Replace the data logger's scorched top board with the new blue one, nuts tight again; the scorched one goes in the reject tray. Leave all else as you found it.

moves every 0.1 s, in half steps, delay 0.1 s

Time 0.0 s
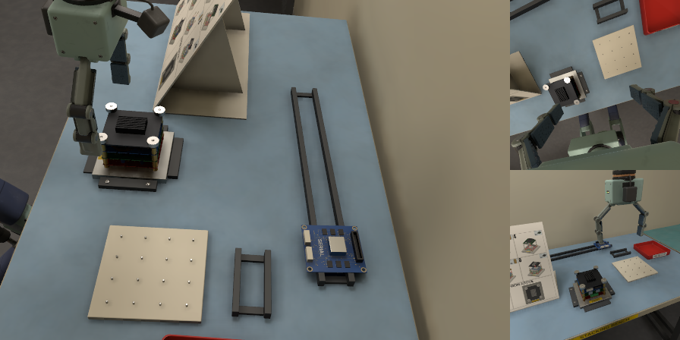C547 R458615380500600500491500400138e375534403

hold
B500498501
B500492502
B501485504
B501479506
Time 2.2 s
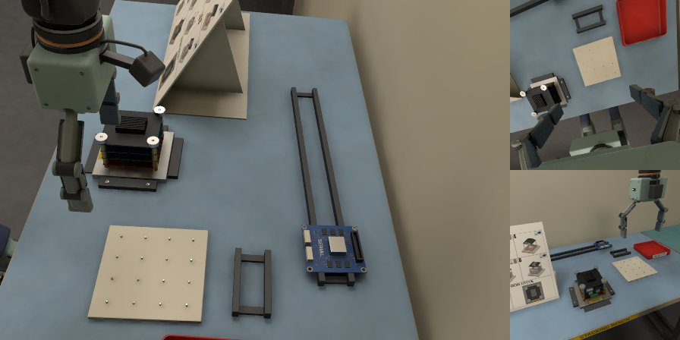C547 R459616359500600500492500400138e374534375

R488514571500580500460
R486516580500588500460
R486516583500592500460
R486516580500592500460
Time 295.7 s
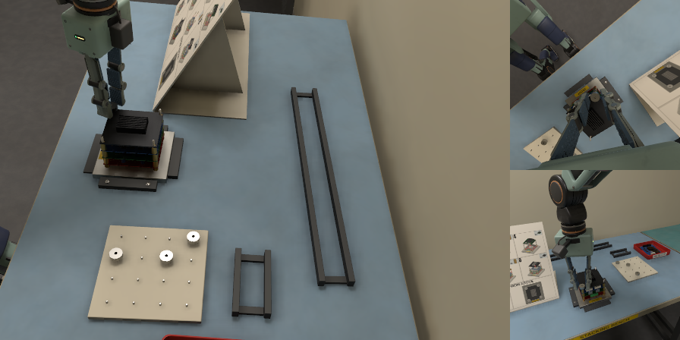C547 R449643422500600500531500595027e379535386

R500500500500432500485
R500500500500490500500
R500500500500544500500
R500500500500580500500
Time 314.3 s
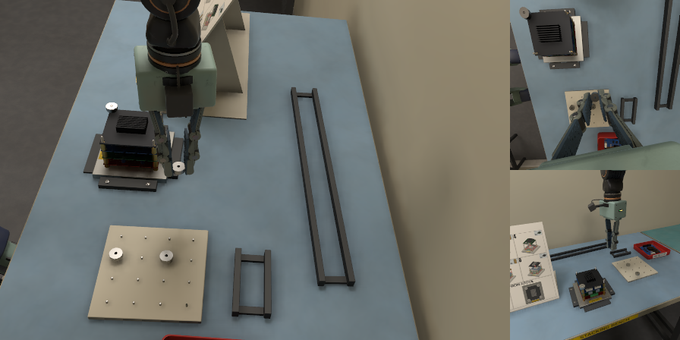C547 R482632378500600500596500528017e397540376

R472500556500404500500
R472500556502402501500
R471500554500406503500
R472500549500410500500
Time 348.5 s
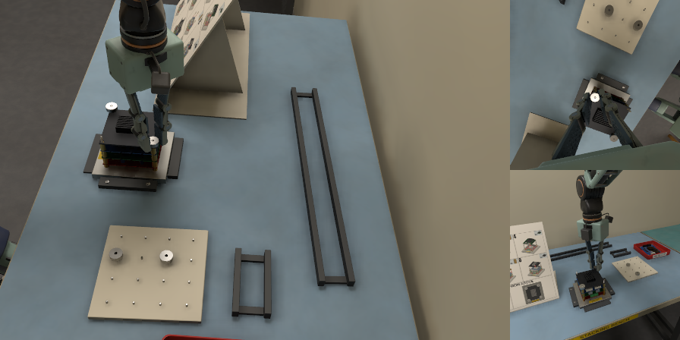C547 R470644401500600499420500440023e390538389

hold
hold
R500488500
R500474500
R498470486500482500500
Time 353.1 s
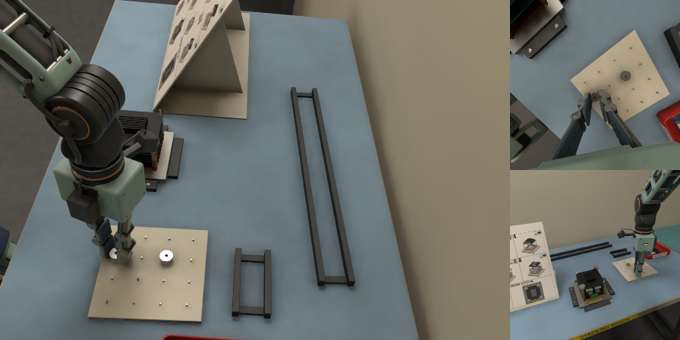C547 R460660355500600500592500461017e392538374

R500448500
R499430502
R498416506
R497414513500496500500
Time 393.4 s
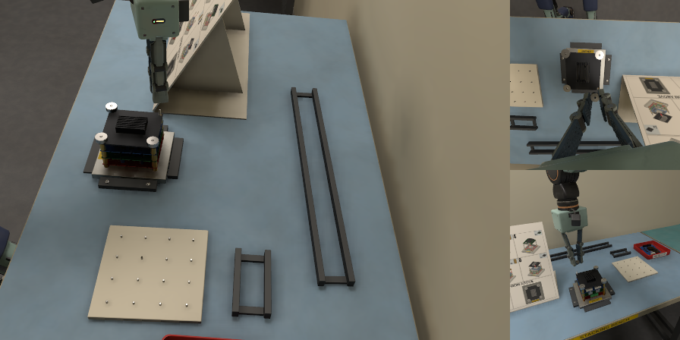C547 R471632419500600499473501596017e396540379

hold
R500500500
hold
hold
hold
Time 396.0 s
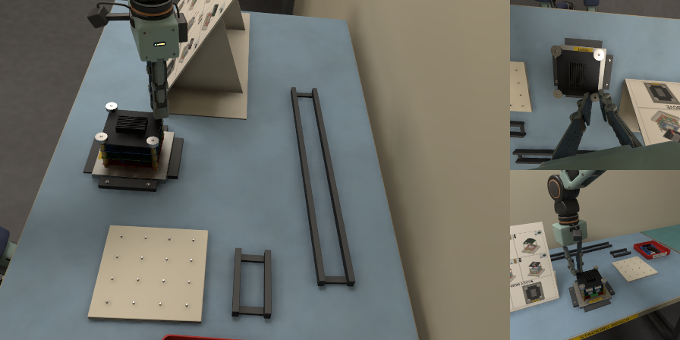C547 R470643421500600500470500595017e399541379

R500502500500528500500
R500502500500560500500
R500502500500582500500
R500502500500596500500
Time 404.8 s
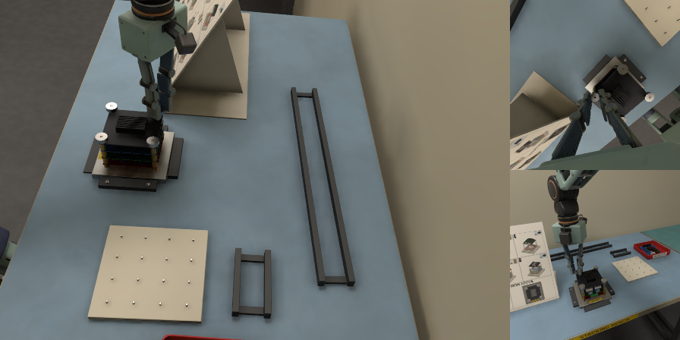C547 R470643421500600500436500423018e394540393

R500500500500610500500
R500500500498610499500
R500500500498608499500
R500500500501610498500
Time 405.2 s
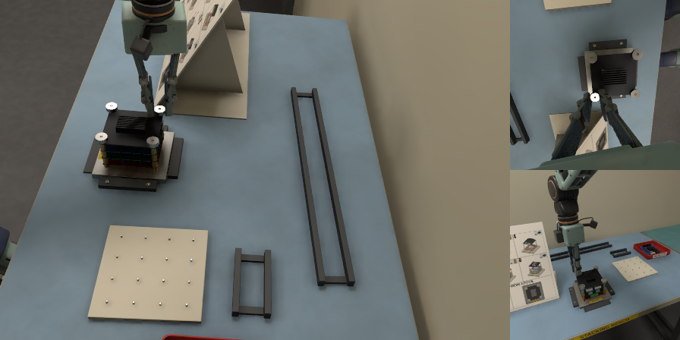C547 R470643421500600500400500494018e393540395

R500500500501610498500
R500500500500606500500
R500500500498592499500
R500500500498572499500
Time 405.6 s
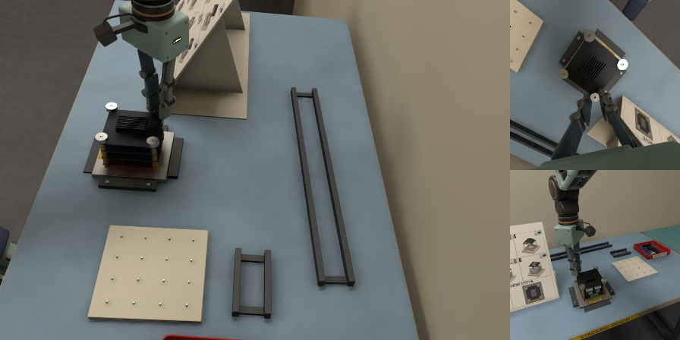C547 R470643421500600500428500569018e392541398

R500500500500542500500
hold
hold
R500500500500470500510
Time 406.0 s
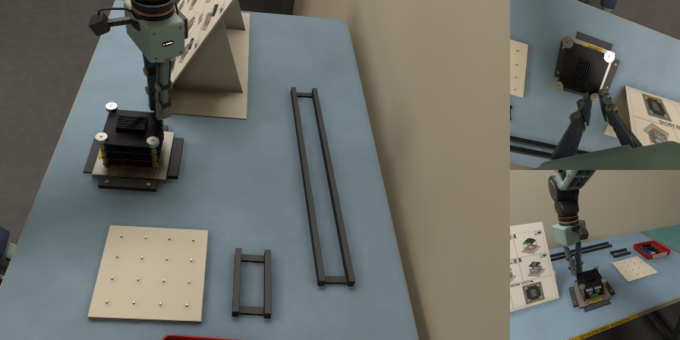C547 R470643421500600500448500585018e391541399

R500500500500438500500
R500500500500414500500
R500500500500398500500
R500500500500390500500
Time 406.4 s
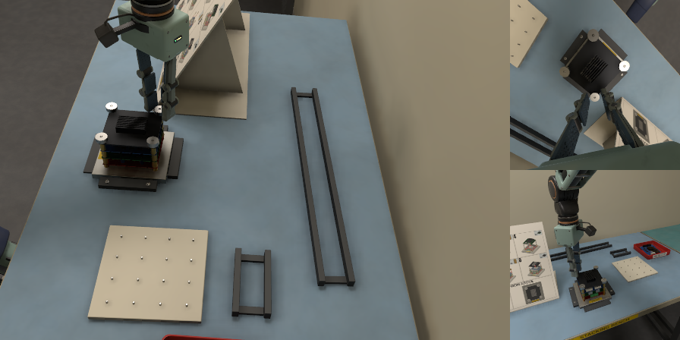C547 R470643421500600500413500549028e392540398

R500500500500392500500
R500500500500392500500
R500500500499392502500
R500500500499390502500
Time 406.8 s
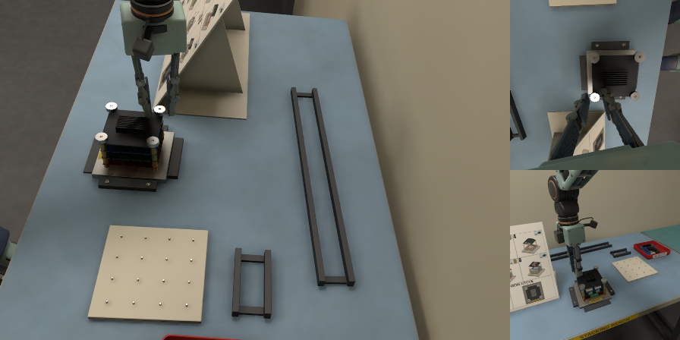C547 R470643421500600500405500468028e393540395

R500500500500392500500
R500500500502392501500
R500500500502390501500
R500500500500390500500
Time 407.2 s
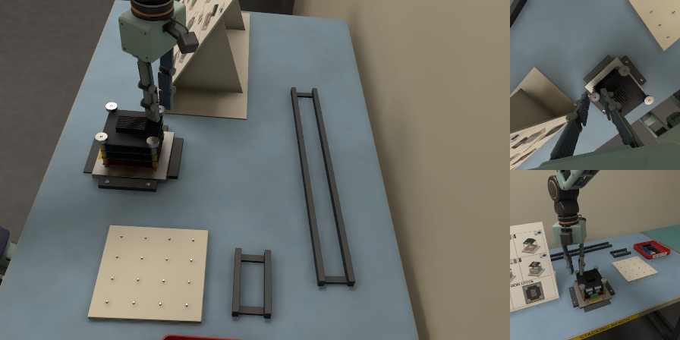C547 R470643421500600500459500409028e394540392

R500500500500390500500
R500500500500390500500
R500500500500392500500
R500500500500390500500
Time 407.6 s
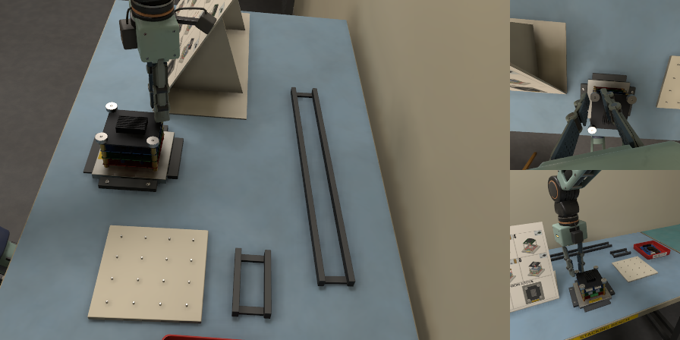C547 R470643421500600500530500405028e395540390

R500500500500390500500
R500500500500392500500e502502497
R500500500499392502500
R500500503500390500500
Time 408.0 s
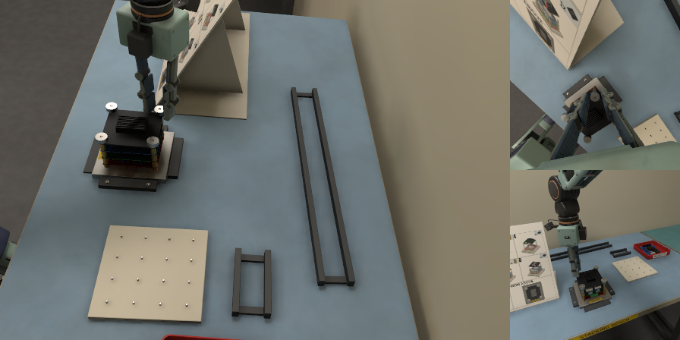C547 R470643421500600500595500468028e396540387

R500500500500392500500
R498500499500390500500
R500500500500390500500
R500500500500390500500
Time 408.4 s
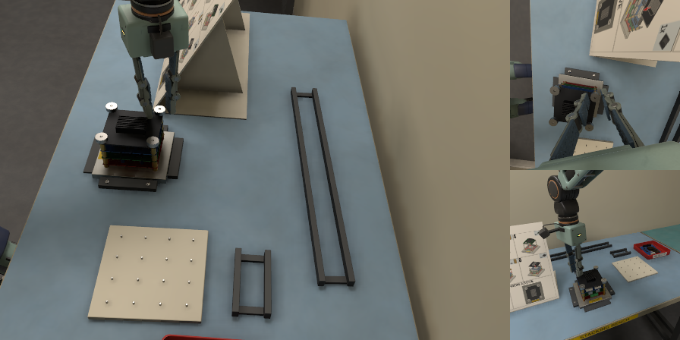C547 R470643421500600500587500549028e397541385

R500500500500392500500
R500500500500390500500
R500500500500394500500
R500500500500408500500
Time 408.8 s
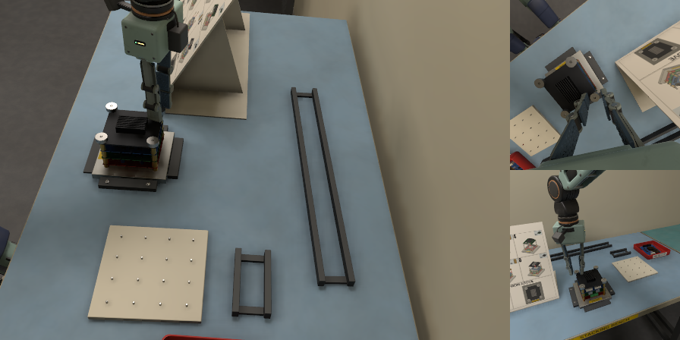C547 R470643421500600500522500597028e398541382

R500500500500434500484
R500500500500488500500
R500500500500544500500
R500500500500582500500
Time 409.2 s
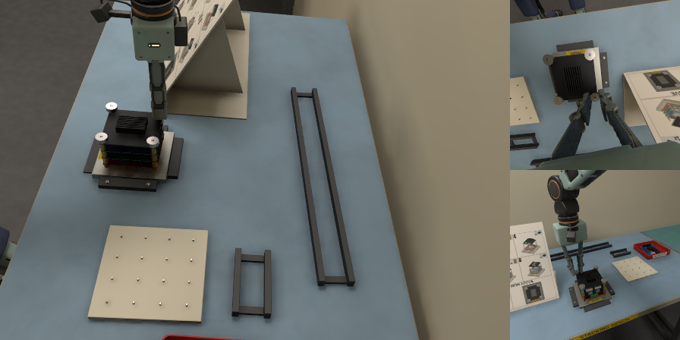C547 R470643421500600500494500600019e399541380

R500500500500602500500
R500500500500610500493
R500500500500612500504
R500500500500610500500
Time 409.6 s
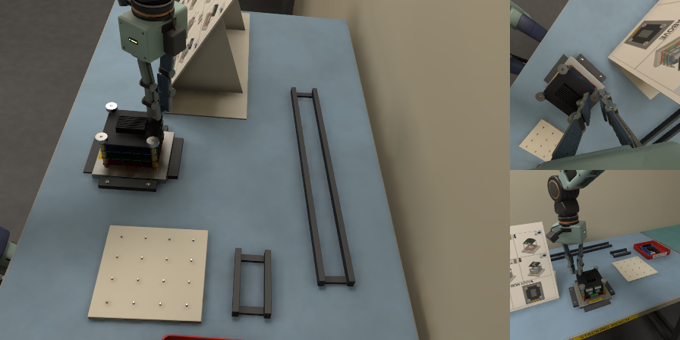C547 R470643421500600500565500576018e398541383

R500500500500608500500
R500500500500608500500
R500500500500608500500
R500500500500610500500
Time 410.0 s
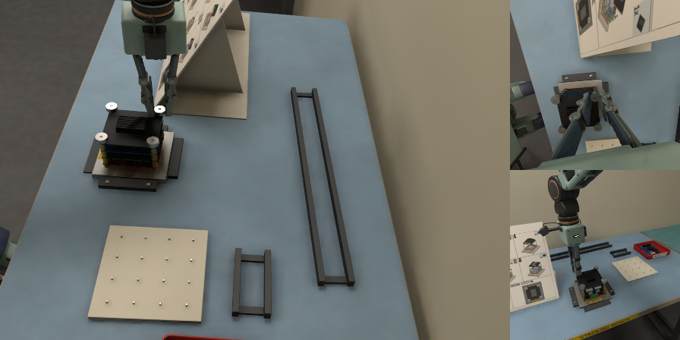C547 R470643421500600500600500503018e397541386

R500500500498608499500
R500500500498608499500
R500500500500610500500
R500500500500610500500
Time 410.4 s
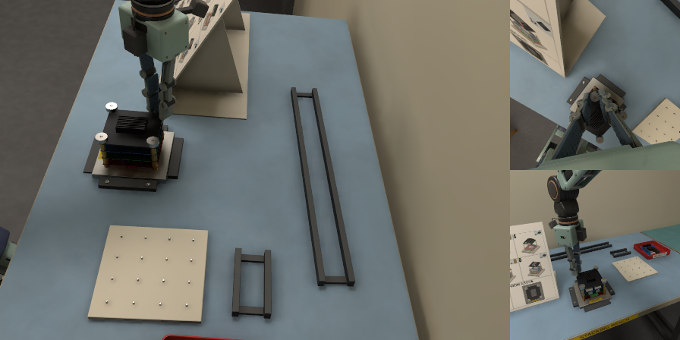C547 R470643421500600500570500428018e396540388

R500500500500608500500
R500500500500608500500
R500500500500610500500
R500500500500610500500
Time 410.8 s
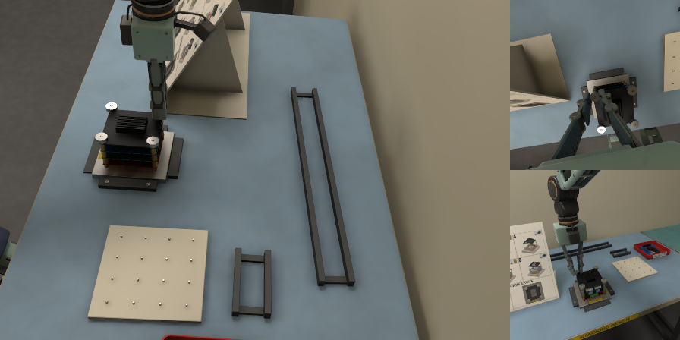C547 R470643421500600500494500400018e395540391

R500500500498610499500
R500500500498610499500
R500500500501608498500
R500500500501608498500
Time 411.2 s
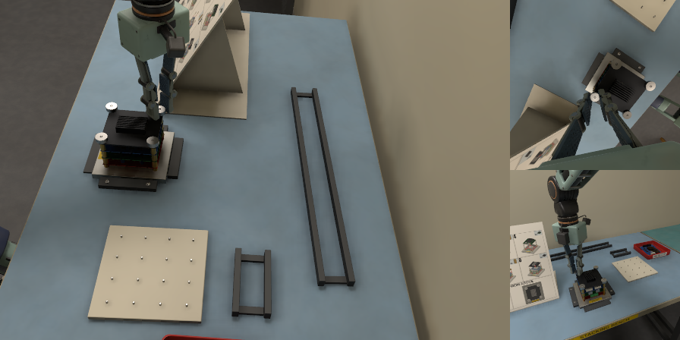C547 R470643421500600500422500437018e394540394

R500500500500610500500
R500500500500608500500
R500500500498608499500
R500500500498610499500
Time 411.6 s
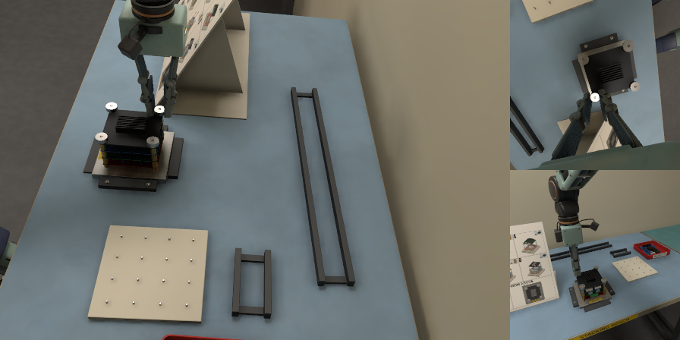C547 R470643421500600500401500516018e393540396

R500500500500606500500
R500500500500594500500
R500500500500574500500
R500500500500542500500
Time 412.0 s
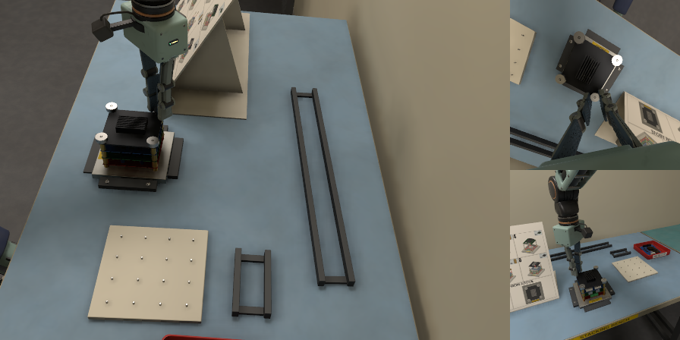C547 R470643421500600500438500578018e392541399

hold
hold
hold
R500500500500470500510
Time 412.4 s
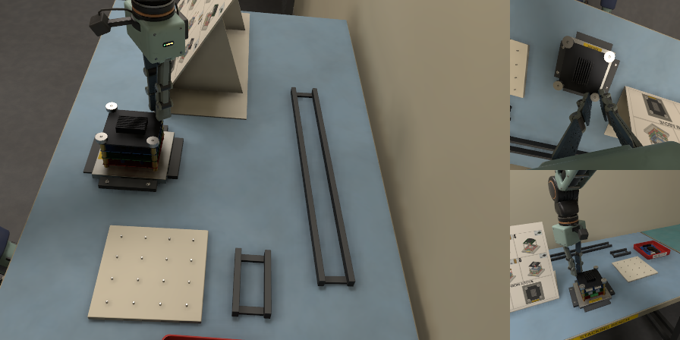C547 R470643421500600500448500585018e392541399

R500500500500438500500
R500500500500414500500
R500500500500398500500
R500500500500392500500
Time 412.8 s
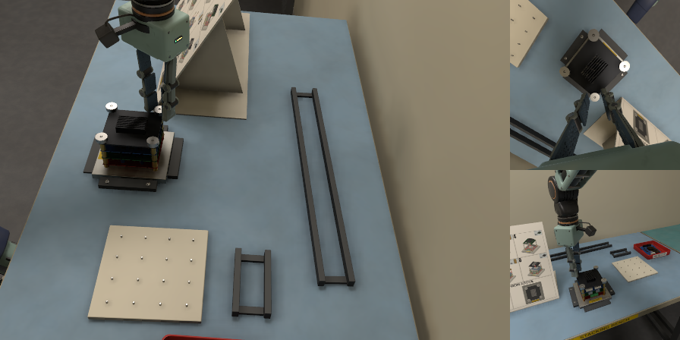C547 R470643421500600500413500549028e392541398

R500500500500392500500
R500500500500392500500
R500500500502392501500
R500500500502388501500
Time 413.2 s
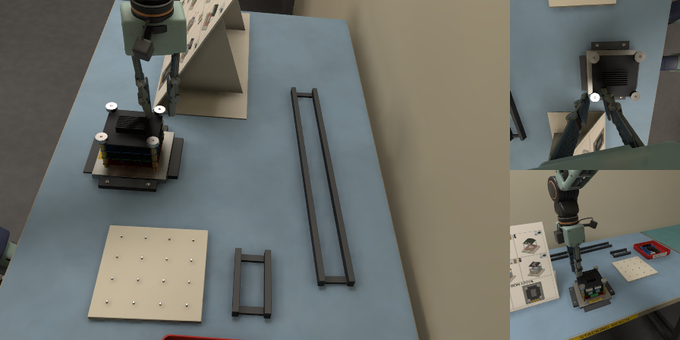C547 R470643421500600500405500469028e393540395

R500500500500390500500
R500500500500392500500
R500500500500392500500
R500500500500392500500
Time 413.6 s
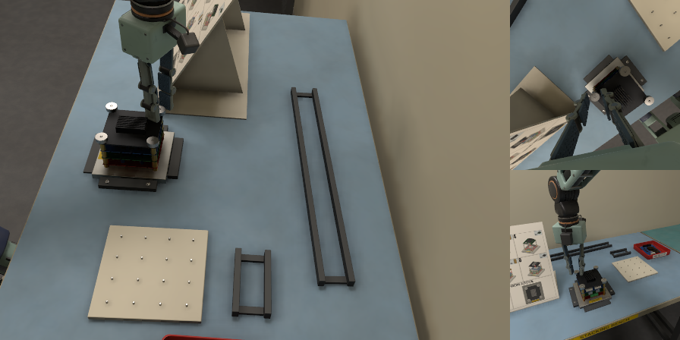C547 R470643421500600500460500408028e394540392

R500500500500392500500
R500500500500392500500
R500500500499390502500
R500500500499392502500
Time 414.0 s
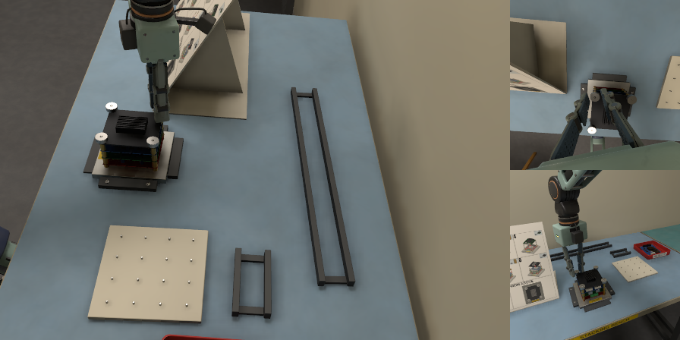C547 R470643421500600500541500409028e395540389

R502500501500392500500
R500500500500392500500
R500500500500392500500
R500500500500392500500e502500494
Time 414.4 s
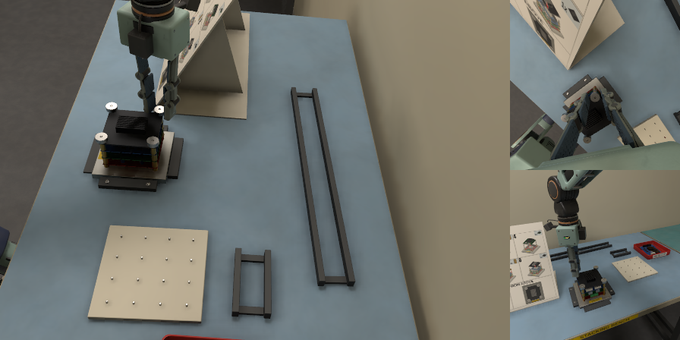C547 R470643421500600500595500468028e396540387

R500500500500390500500
R499500502500392500500
R500500500500392500500
R500500500500392500500
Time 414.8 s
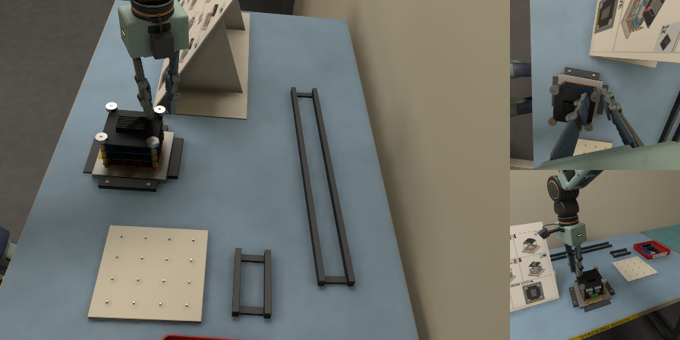C547 R470643421500600500587500549028e397541385

R500500500500392500500
R500500500499392502500
R500500500499396502500
R500500500500406500500
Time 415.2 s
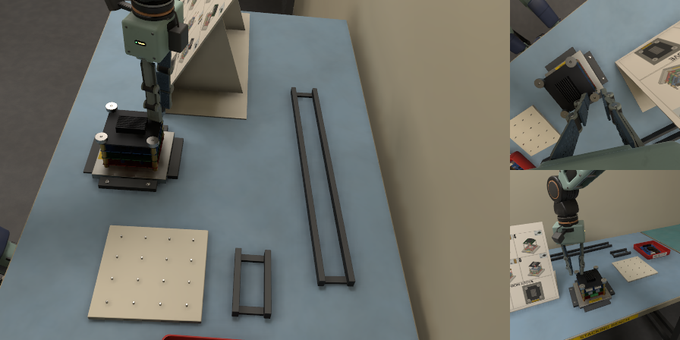C547 R470643421500600500523501597028e399541382

R498500499500432500484
R500500500500488500500
R500500500500546500500
R500500500501582498500
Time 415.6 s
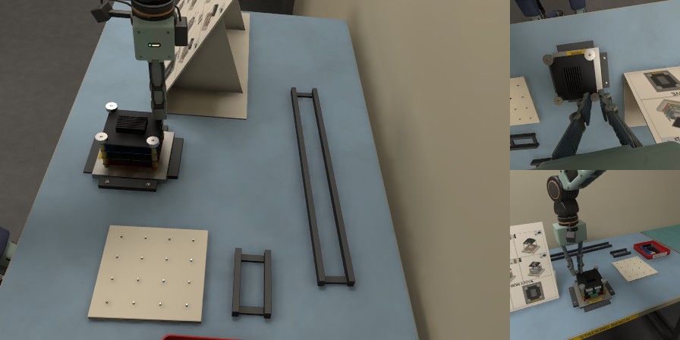C547 R470643421500600500494500600018e400541380

R500500500501602498500
R500500500500608500494
R500500500500608500500
R500500500500610500500
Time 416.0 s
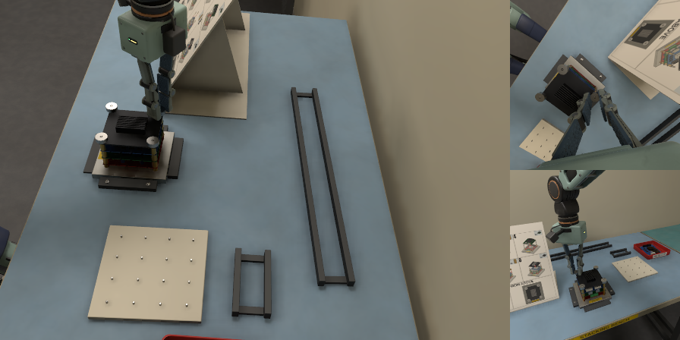C547 R470643421500600500565500576017e398541383

R500500500500610500500
R500500500500608500500
R500500500500610500500
R500500500500608500500
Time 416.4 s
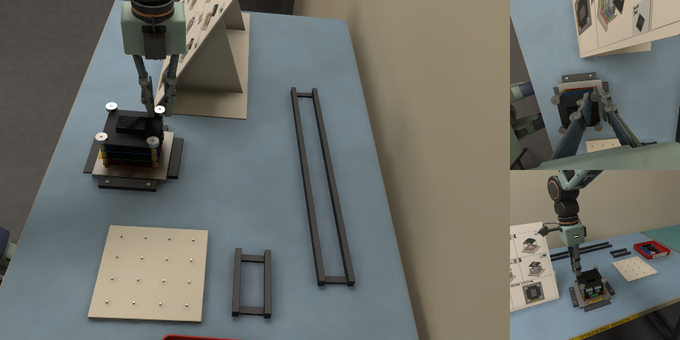C547 R470643421500600500600500503017e397541386

R500500500500608500500
R500500500500610500500
R500500500500608500500
R500500500500610500500
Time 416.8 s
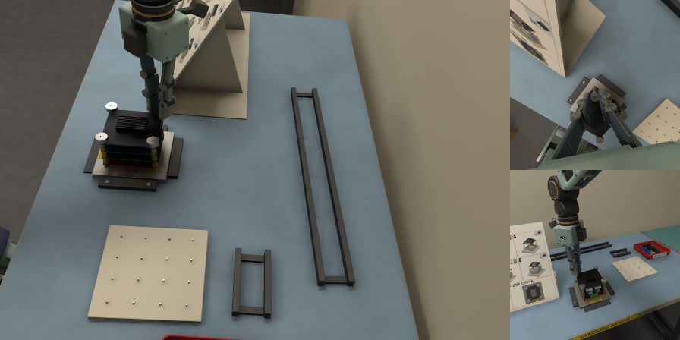C547 R470643421500600500569500428017e396540388

R500500500500608500500
R500500500500610500500
R500500500498610499500
R500500500498608499500
